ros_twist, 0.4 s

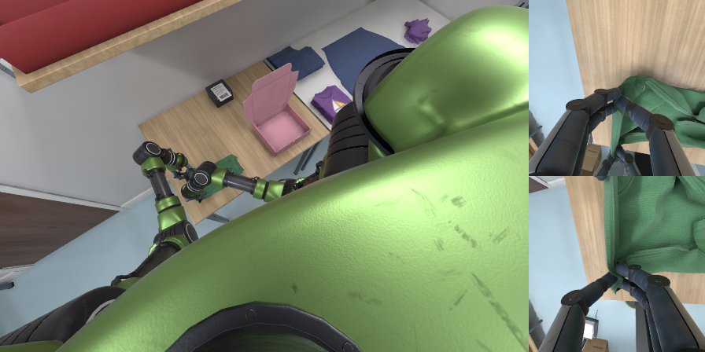R 399 142 870, 10 18 -98, 1 -98 -18, 0, tips 0 -7 146, 12 6 147, -12 7 148. L 531 143 870, -7 19 -98, -8 -98 -18, 0, tips 0 7 146, 12 -3 147, -12 -4 147. Base. Camera 77 -29 1700, 26 -18 -95, -56 -83 0

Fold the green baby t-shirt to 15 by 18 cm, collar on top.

right_twist: {linear: {x: -0.002, y: 0.042, z: -0.071}, angular: {x: 0.15, y: -0.01, z: 0.00}}
right_gripper: {position: 0.000}
right_thumb: {thumb_x: 0.000, thumb_y: 0.000, thumb_z: 0.000}
right_index: {index_x: 0.000, index_y: 0.000, index_z: 0.000}
right_middle: {middle_x: 0.000, middle_y: 0.000, middle_z: 0.000}
left_twist: {linear: {x: 0.002, y: 0.042, z: -0.069}, angular: {x: 0.15, y: 0.03, z: 0.00}}
left_gripper: {position: 0.000}
left_thumb: {thumb_x: 0.000, thumb_y: 0.000, thumb_z: 0.000}
left_index: {index_x: 0.000, index_y: 0.000, index_z: 0.000}
left_middle: {middle_x: 0.000, middle_y: 0.000, middle_z: 0.000}
cmd_vel: {linear: {x: 0.000, y: 0.000}, angular: {z: 0.000}}
